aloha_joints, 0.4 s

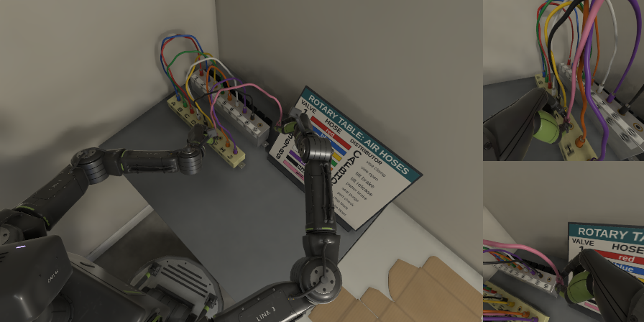R joints 86 39 -80 66 93 -48 54, 687 -173 225, 5 70 -71, 96 -22 -15, 2, tips 16 34 124, 16 58 125, 7 45 62, -10 43 56, -22 42 51. L joints 60 13 -72 85 7 -90 138, 627 35 91, 58 -33 -75, -48 -88 1, 0, tips 13 -36 123, 16 -58 124, 7 -45 62, -10 -43 55, -22 -42 51. Torso joints 459. Base. Camera 189 -277 1034, 38 18 -91, 45 -89 1
[1.049, 0.226, -1.262, 1.482, 0.125, -1.574, 2.417, 0.00, 0.013, -0.036, 0.123, 0.016, -0.058, 0.124, 0.007, -0.045, 0.062, -0.010, -0.043, 0.055, -0.022, -0.042, 0.051, 1.504, 0.687, -1.391, 1.150, 1.618, -0.832, 0.948, 0.02, 0.016, 0.034, 0.124, 0.016, 0.058, 0.125, 0.007, 0.045, 0.062, -0.010, 0.043, 0.056, -0.022, 0.042, 0.051, 0.459, 0.000, 0.000, 0.000]

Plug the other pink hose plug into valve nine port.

[1.068, 0.176, -1.245, 1.371, 0.150, -1.526, 2.383, 0.00, 0.020, -0.067, 0.108, 0.023, -0.027, 0.106, 0.007, -0.045, 0.062, -0.010, -0.043, 0.056, -0.022, -0.042, 0.051, 1.503, 0.688, -1.391, 1.152, 1.617, -0.831, 0.948, 0.00, 0.017, 0.052, 0.117, 0.019, 0.040, 0.117, 0.007, 0.045, 0.063, -0.010, 0.043, 0.055, -0.021, 0.042, 0.051, 0.459, 0.000, 0.000, 0.000]
